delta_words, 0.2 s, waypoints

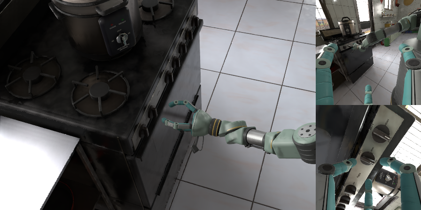R -79 1113 776, -94 1 35, 1 -100 6, 62, tips 0 -38 146, 34 18 146, -34 20 146. L 411 927 195, -32 7 94, 86 -38 32, 142, tips 0 82 147, 71 -41 147, -71 -41 147. Camera 1948, -9 80 60, 99 11 0

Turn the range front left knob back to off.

R right 43 up 11 near 16 tipaway 0 open 12t500493500i505503500m495503500 L right 0 tipaway 0
